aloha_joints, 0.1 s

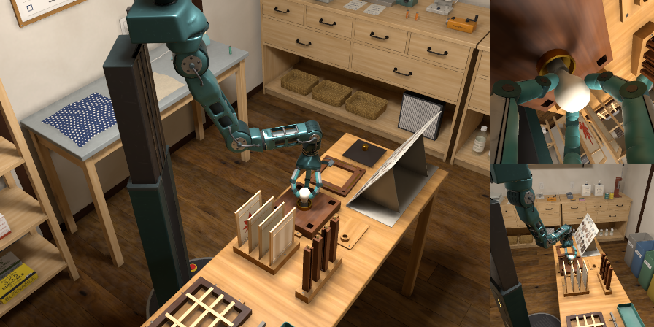R joints -12 15 77 7 -92 112, 438 11 100, -13 -54 -83, -13 -82 56, 38, tips 0 -27 152, 23 13 152, -25 14 152. Torso joints 841. Base. Camera 342 -1400 1407, -6 77 -63, 100 4 -5
[-0.202, 0.268, 1.342, 0.114, -1.605, 1.958, 0.26, 0.000, -0.027, 0.152, 0.023, 0.013, 0.152, -0.025, 0.014, 0.152, 0.841, 0.000, 0.000, 0.000]

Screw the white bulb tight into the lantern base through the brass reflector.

[-0.150, 0.342, 1.234, 0.097, -1.521, 2.345, 0.16, 0.000, -0.015, 0.147, 0.009, 0.005, 0.146, -0.009, 0.004, 0.146, 0.841, 0.000, 0.000, 0.000]
